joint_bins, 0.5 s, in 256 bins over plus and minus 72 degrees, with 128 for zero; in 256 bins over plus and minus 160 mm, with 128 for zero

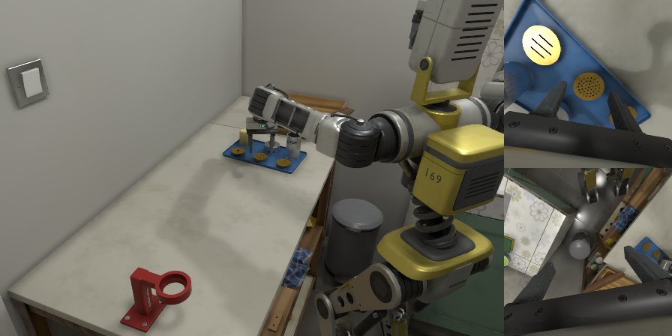R joints 165 39 -116 96 -32 111 -126, 284 -190 1271, 0 0 -100, 0 100 0, 110. L joints 93 21 -115 52 -72 73 -172, 587 197 847, 0 0 -100, 35 94 0, 66. Torso joints 377. Base. Camera -579 773 1533, 78 -36 -51, -41 -91 2

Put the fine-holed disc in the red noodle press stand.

128 129 128 130 128 127 128 255 116 128 146 123 111 132 128 154 131 128 128 128
